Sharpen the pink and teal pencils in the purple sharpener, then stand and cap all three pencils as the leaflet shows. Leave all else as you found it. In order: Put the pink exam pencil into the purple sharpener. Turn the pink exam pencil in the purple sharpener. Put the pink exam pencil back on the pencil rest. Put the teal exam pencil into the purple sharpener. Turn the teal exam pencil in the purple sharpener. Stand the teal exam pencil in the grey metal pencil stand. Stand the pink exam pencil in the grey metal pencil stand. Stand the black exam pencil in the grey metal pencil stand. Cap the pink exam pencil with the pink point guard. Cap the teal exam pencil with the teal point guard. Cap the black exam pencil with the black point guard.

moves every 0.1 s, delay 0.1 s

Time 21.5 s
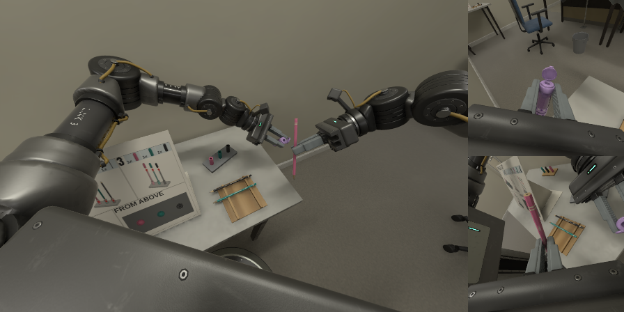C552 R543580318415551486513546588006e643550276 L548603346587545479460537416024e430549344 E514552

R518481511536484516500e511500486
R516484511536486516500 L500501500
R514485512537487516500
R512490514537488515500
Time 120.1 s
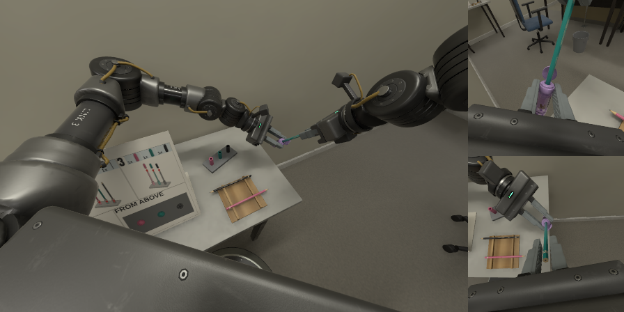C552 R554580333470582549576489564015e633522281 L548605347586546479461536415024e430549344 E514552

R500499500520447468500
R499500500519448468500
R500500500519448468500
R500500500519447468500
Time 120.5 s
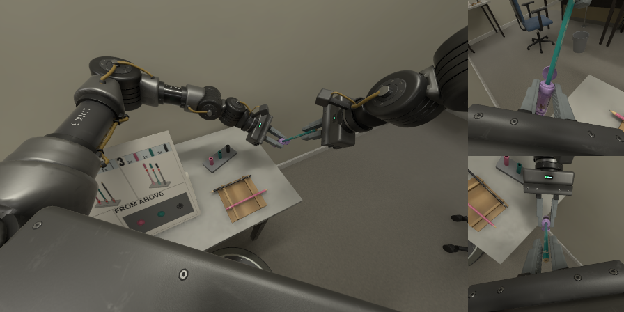C552 R554580333470582550503449586015e633521281 L548604347586546479461536415024e430549344 E514552

R500500500519449469500e501498498
R500500499516456473500
R500499499513465479485
R500500500507480488500
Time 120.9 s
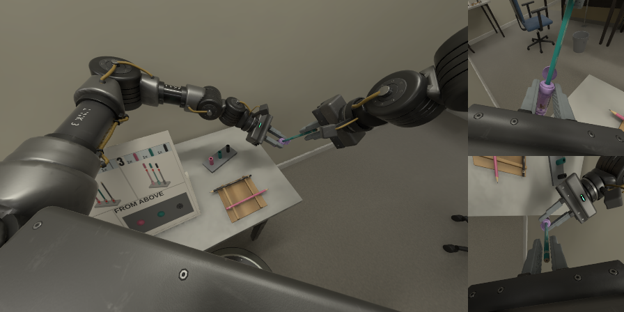C552 R554580333470581549434445550015e633520280 L548604347586546479461536415024e430549344 E514552

R500500500503492495500
hold
R500500500499502501500
R499502501495512507500
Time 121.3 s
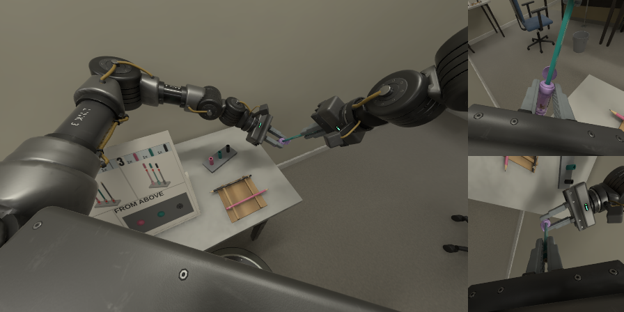C552 R554580333470581549424448539006e633520280 L548604347586546479461536415024e430549344 E514552

R498505503491523514500
R498506503487536522500
R499505503484544527500e499502502
R499504502482549529500
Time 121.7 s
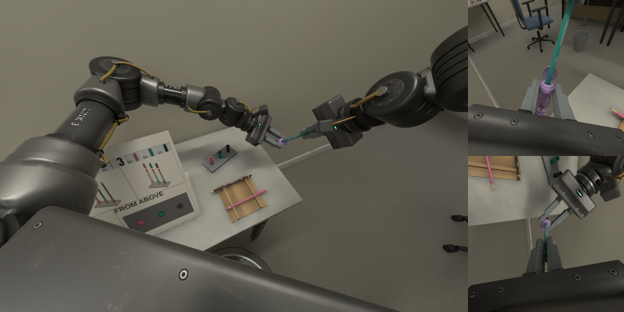C552 R554581333469581549456442568006e633522281 L547605347586546480461536415024e430549344 E514552

R499503501481551530500
R499503501481551531500
R499503502481550531500
R499503502481551531500
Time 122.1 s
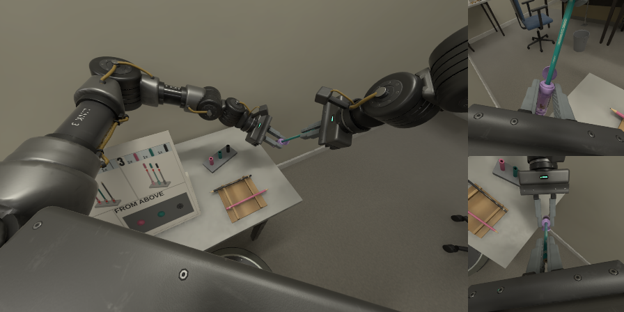C552 R554581333469581549532460586006e633522281 L547605347586547480461536415024e430549344 E514552

R499503501481551530500e498501503
R499503501482550530500
R499503501482550530500
R499503501481551531500e499502502
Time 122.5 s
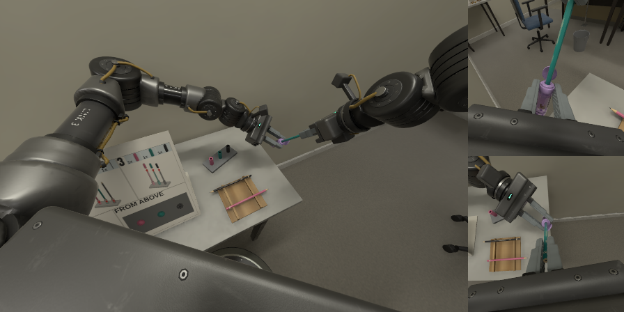C552 R554581333469581549588504547006e633522282 L547605347586547480461536415024e430549344 E514552

R500503502481551531500
R499503502481550530500
R499503501482550530500
R499503501482550530500e499502502
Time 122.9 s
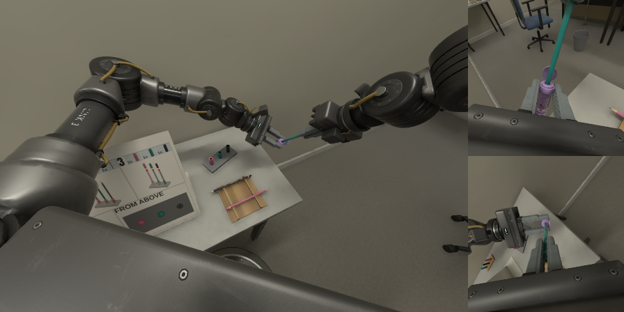C552 R554581333469581549581549468006e633523282 L547605347586547480461536415024e430549344 E514552

R500503501482549530500
R500503502484543526500
R499502501487534520500
R500500500492520512500
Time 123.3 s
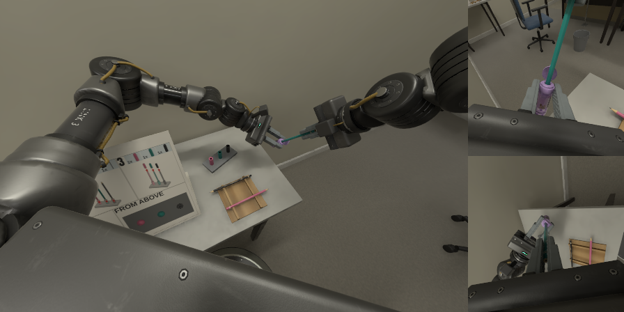C552 R554581333469581549534558426006e633524282 L547605347586547480461536415024e430549344 E514552

R501497498497509505500
R501497498
hold
R500500500
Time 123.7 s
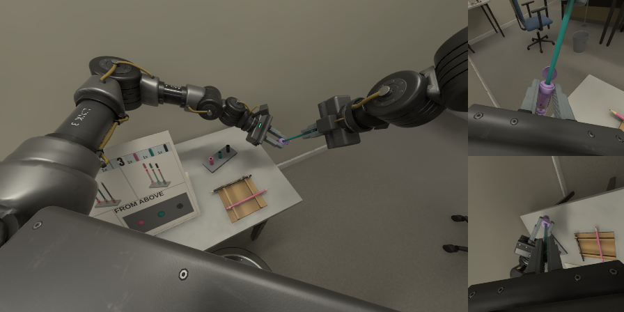C552 R554580333470581550520556420006e633523282 L548604347586546479461536415024e430549344 E514552

hold
hold
hold
R500500499500500500514
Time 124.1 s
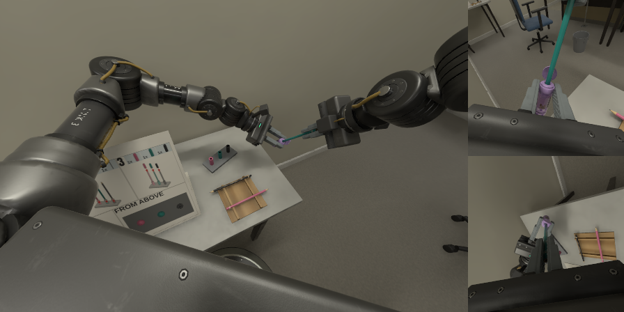C552 R554580333470581550520556420006e633523282 L548604347586546479461536415024e430549344 E514552

hold
R500500500
hold
R500499500499498502500
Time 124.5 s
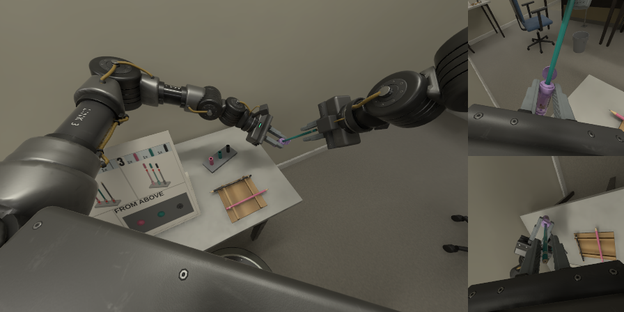C552 R554580333470581550520556420020e633523281 L548604347586546479461536415024e430549344 E514552

R501499500499496506500
R503500500497492512500
R505500500495487519500
R505501501494483525500e532542469
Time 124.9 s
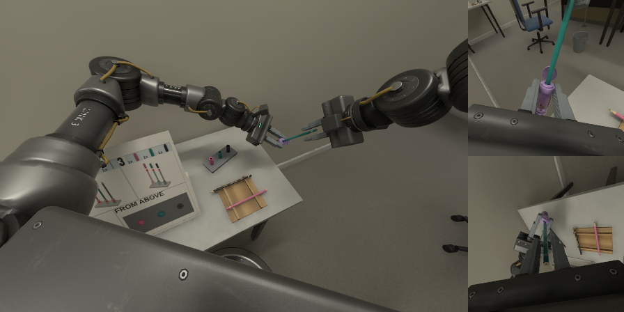C552 R555580333457579544520556419020e638528278 L548604347587546479461536415024e430549344 E514552

R505502503494481528500
R504503504494480529500
R502505505494480529500
R499508506494480529500
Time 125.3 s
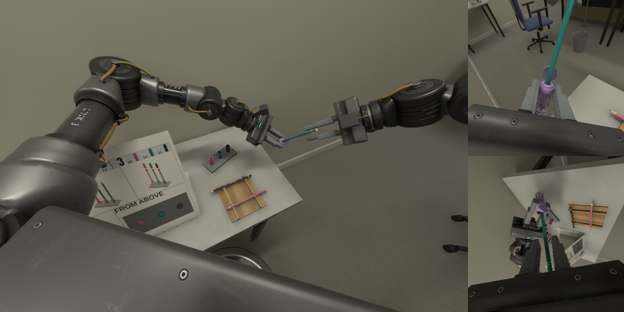C552 R556581334423560522520556419020e648544269 L548604347586546479461536415024e430549344 E514552

R497510506493480530500
R493511506493480530500
R489512505493480529500
R486512504494481528500
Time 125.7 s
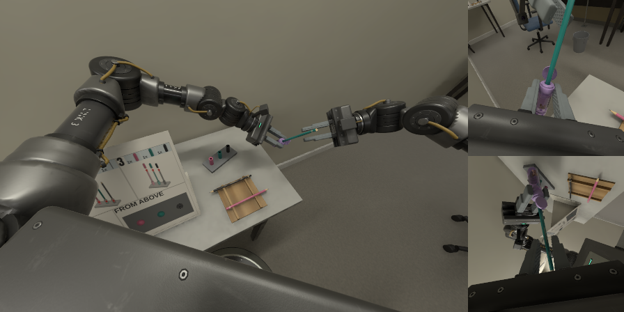C552 R555585336403525493520556420020e645560273 L548604347586546479461536415024e430549344 E514552

R484511503494482526500
R485508502495485522500
R488505501496489516500
R493502500498493509500
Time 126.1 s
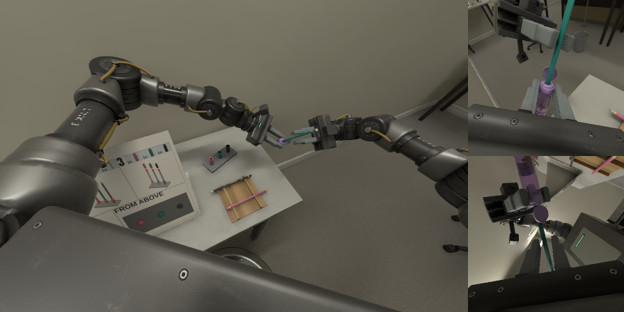C552 R549589337405491470520556420020e631572286 L548604347586546479461536415024e430549344 E514552

R497501499499497504500
R499500499500499501480
hold
hold
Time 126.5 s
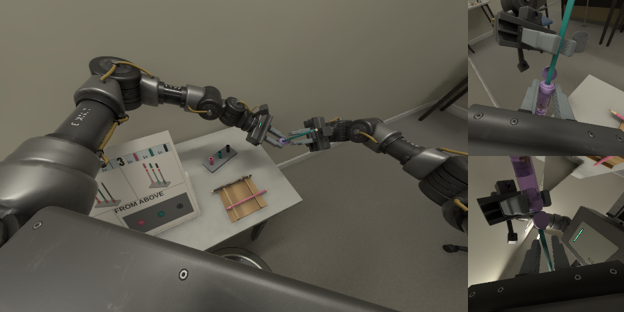C552 R548589337407485466520557420013e626575289 L548604347586546479461536415024e430549344 E514552

hold
hold
hold
hold
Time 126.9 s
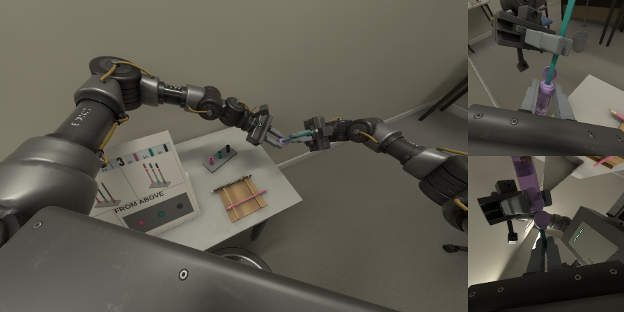C552 R548589338407485466520557420005e626575289 L548604347586546479461536415024e430549344 E514552

hold
R500499499
R501497498
R502493496
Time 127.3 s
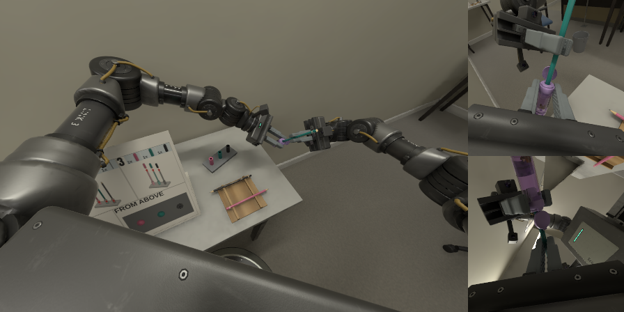C552 R548589337407485466520557420005e627575289 L548604346586546479461536415024e430549344 E514552

R504490493
R505486491
R506483490
R507481489
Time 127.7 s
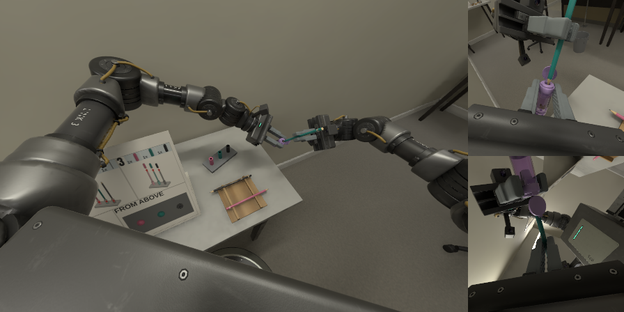C552 R550585335407485466520556420005e630574287 L548604347586546479461536415024e430549344 E514552

R507482489
R505486491
R503491494
hold
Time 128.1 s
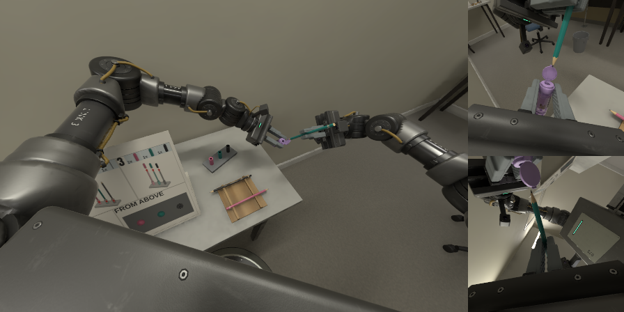C552 R552578331407485466520556420005e634574282 L548604347586546479461536415024e430549344 E514552

hold
R500500500
hold
hold
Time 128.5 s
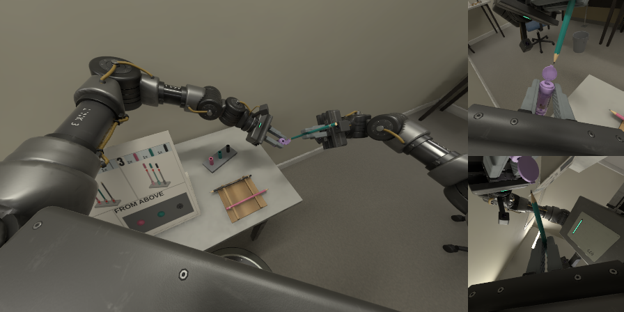C552 R552578330407485466520556420005e635574282 L548604347586546479461536415024e430549344 E514552

L498504503500500502500
L494509507501499506500
L488515514502498515500
L481520521504497524500
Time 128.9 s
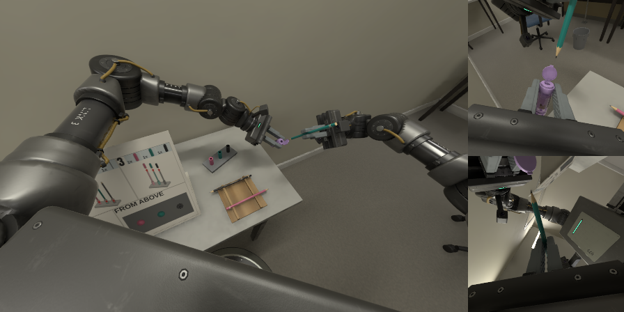C552 R552578330407485466520556420005e635574282 L546607348584550480459534415024e430548344 E514552

L475520527505496534500
L470516530506494540500
L468510531507493542500
L467509530509492543500
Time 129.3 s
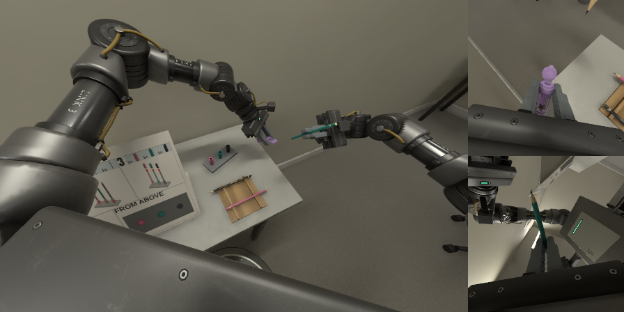C552 R552578330407485466520556420005e635574282 L536614359554583489452519414024e442533343 E514552

L467513530510492542500
L470519527510492540500e578504480
L476528521508493533500e568530485
L482534513506495526500e555542487
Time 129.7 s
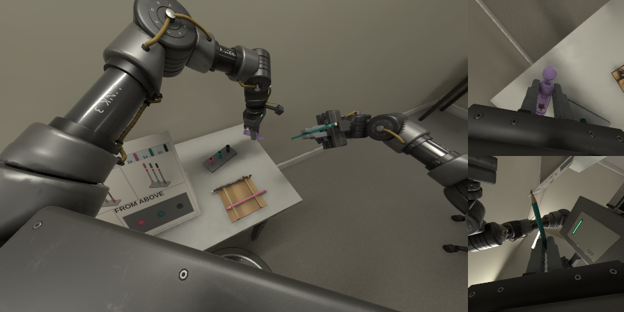C552 R552578331407485466520557420005e634574282 L523620371503600502456504410024e469523337 E514552

L489534507505497516500e538540491
L495529502503499508500e521531495
L498522500e508521499
L499516500e502517501
